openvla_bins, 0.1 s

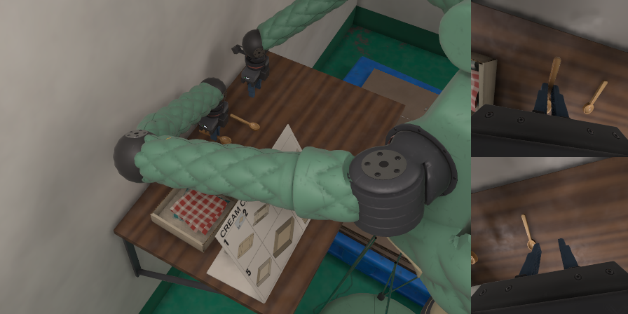R 66 -231 1930, 1 59 81, 49 -71 51, 35. L -67 -74 1861, 1 58 81, 47 -72 51, 9. Base. Camera 1534, -1 -59 -81

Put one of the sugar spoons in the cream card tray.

126 131 128 128 128 128 81 126 136 118 128 128 128 14 128 128 128
